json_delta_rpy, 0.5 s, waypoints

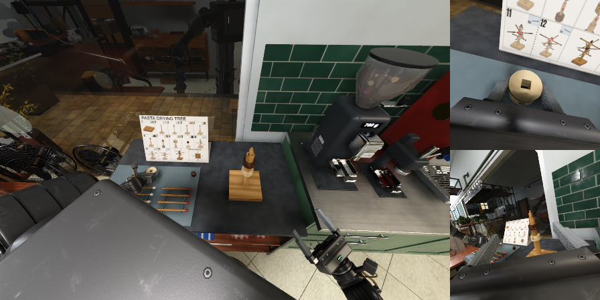R 373 -130 1092, 48 84 24, 87 -50 0, 110. L 358 673 831, 73 37 -58, 46 -89 0, 59. Base. Camera 119 37 1611, 58 31 -75, 47 -88 0

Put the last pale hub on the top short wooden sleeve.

{"right": {"position": {"x": 0.0, "y": -0.2, "z": 0.0}}, "left": {"position": {"x": 11.0, "y": -25.5, "z": 59.6}, "rotation": {"roll": 0.0, "pitch": 0.1, "yaw": -4.5}, "grip": 0.45}, "base": {"forward": 0.0, "left": 0.2, "turn_left": 0.0}}
